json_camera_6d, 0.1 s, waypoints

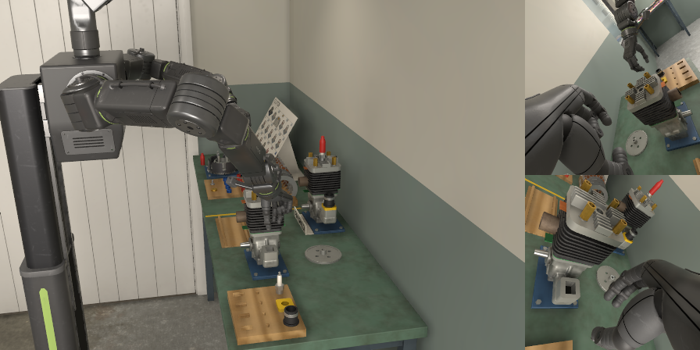R 26 119 1370, 1 94 35, 44 -32 84, 32, tips 13 17 104, 20 62 105, 5 62 105, -8 34 56, -18 33 51. L -75 -113 1692, 18 98 8, -50 3 86, 18, tips 14 -18 90, 14 -60 91, 5 -36 62, -8 -34 55, -18 -32 50. Base. Camera 776, -2 -94 -34
{"right": {"position": [0.026, 0.119, 1.370], "rotation": [-0.897, -0.149, 0.417, 0.442, -0.318, 0.839], "gripper": 0.032, "thumb": [0.013, 0.017, 0.104], "index": [0.020, 0.062, 0.105], "middle": [0.005, 0.062, 0.105], "ring": [-0.008, 0.034, 0.056], "little": [-0.018, 0.033, 0.051]}, "left": {"position": [-0.075, -0.113, 1.692], "rotation": [-0.845, 0.197, -0.498, -0.503, 0.027, 0.864], "gripper": 0.018, "thumb": [0.014, -0.018, 0.090], "index": [0.014, -0.060, 0.091], "middle": [0.005, -0.036, 0.062], "ring": [-0.008, -0.034, 0.055], "little": [-0.018, -0.032, 0.050]}, "base": [0.000, 0.000, 0.000]}

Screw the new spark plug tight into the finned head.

{"right": {"position": [0.037, 0.154, 1.361], "rotation": [-0.983, -0.052, 0.178, 0.185, -0.338, 0.923], "gripper": 0.032, "thumb": [0.013, 0.017, 0.104], "index": [0.020, 0.062, 0.105], "middle": [0.005, 0.062, 0.106], "ring": [-0.008, 0.034, 0.056], "little": [-0.018, 0.032, 0.050]}, "left": {"position": [-0.075, -0.114, 1.693], "rotation": [-0.844, 0.193, -0.500, -0.505, 0.029, 0.863], "gripper": 0.018, "thumb": [0.013, -0.018, 0.090], "index": [0.014, -0.059, 0.091], "middle": [0.005, -0.037, 0.062], "ring": [-0.008, -0.034, 0.055], "little": [-0.017, -0.033, 0.050]}, "base": [0.000, 0.000, 0.000]}
